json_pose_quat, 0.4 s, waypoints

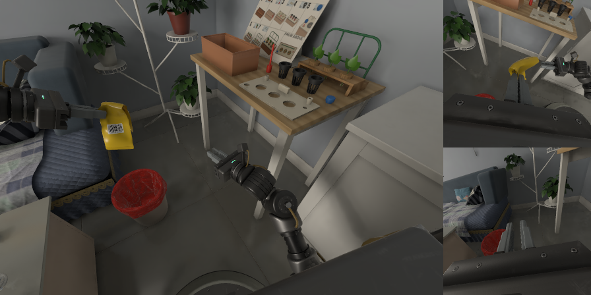R 546 -122 641, 89 42 -17, 42 -91 0, 14. L 596 168 838, 36 -77 -53, -91 -42 0, 2. Base. Camera 129 -24 1107, 67 -21 -71, -30 -95 0
{"right": {"position": [0.546, -0.122, 0.641], "rotation": [0.139, -0.747, -0.166, -0.629], "gripper": 0.014}, "left": {"position": [0.596, 0.168, 0.838], "rotation": [0.260, 0.737, -0.472, 0.408], "gripper": 0.002}, "base": [0.000, 0.000, 0.000]}

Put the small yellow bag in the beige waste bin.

{"right": {"position": [0.545, -0.121, 0.642], "rotation": [0.141, -0.747, -0.169, -0.627]}, "left": {"rotation": [0.260, 0.736, -0.473, 0.408], "gripper": 0.004}, "base": [0.028, 0.000, -0.018]}
